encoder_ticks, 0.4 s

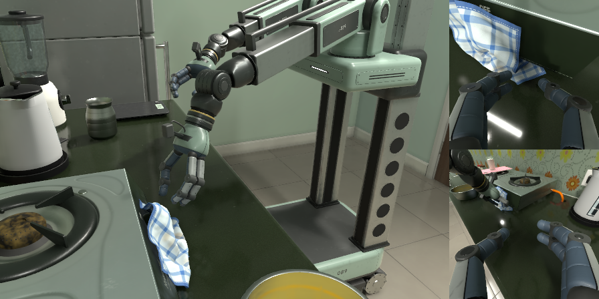R joints -26 77 49 63 -23 20, 613 198 186, 62 69 -37, 74 -67 1, 44, tips 0 -33 146, 12 29 147, -12 29 147. L joints 26 80 217 -5 -46 87, 730 517 62, 47 30 -83, 38 -92 -11, 42, tips 0 32 146, 12 -27 147, -12 -27 147. Torso joints 692. Camera 861 1181 462, -32 -86 -41, -94 35 0
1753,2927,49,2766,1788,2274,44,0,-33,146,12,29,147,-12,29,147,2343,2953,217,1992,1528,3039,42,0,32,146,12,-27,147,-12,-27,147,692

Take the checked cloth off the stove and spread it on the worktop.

1753,2928,49,2765,1787,2275,26,0,-29,146,12,28,146,-12,28,146,2342,2955,239,1984,1490,3030,30,0,28,146,12,-27,147,-12,-27,147,692
